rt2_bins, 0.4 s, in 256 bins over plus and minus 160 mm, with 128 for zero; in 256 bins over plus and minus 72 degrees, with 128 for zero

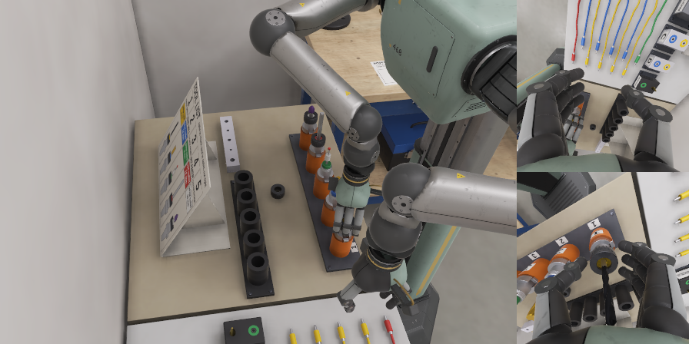R 303 126 1001, 2 7 -100, 55 84 6, 52, tips 0 -34 144, 23 31 146, 0 37 147, -23 32 146. L 417 385 1135, -1 0 -100, 100 0 -1, 56, tips 0 38 145, 23 -36 146, 0 -36 147, -23 -36 146. Base. Camera 760 699 1951, -24 -62 -74, -94 35 1

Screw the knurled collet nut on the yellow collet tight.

0 128 129 128 129 127 205 151 128 128 128 128 128 128 128 125 128 128 128 128 128 128 128 128 128 128 142 128 128 128 128 128 128 128 128 128 128 128 128 128 128 128
